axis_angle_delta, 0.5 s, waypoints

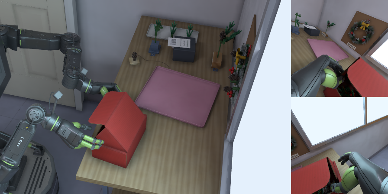R 562 -260 967, 67 44 -60, 59 -80 7, 72, tips 15 3 124, 24 92 125, 6 89 126, -10 41 62, -22 40 56. L 628 -52 932, 67 -60 -43, -66 -75 1, 3, tips 16 -37 124, 23 -55 125, 6 -53 124, -10 -41 61, -22 -40 55. Base. Camera 771 -1142 2051, -3 71 -70, 100 8 5

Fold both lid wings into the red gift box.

right position: 1.9 -0.4 5.3; rotation: -0.59 0.52 0.61 20.4; gripper: 7.3; thumb: 0.0 -0.1 0.0; index: 0.0 0.0 0.1; middle: 0.0 0.1 0.0; ring: 0.0 0.0 0.3; little: 0.1 -0.1 0.4
left position: 0.0 0.0 -0.1; rotation: 0.15 0.75 -0.64 0.1; gripper: 0.0; thumb: -0.1 -0.1 0.0; index: 0.0 0.2 -0.1; middle: 0.0 0.1 0.0; ring: 0.0 0.0 0.0; little: 0.0 0.0 0.0
base: 0.0 0.0 0.0
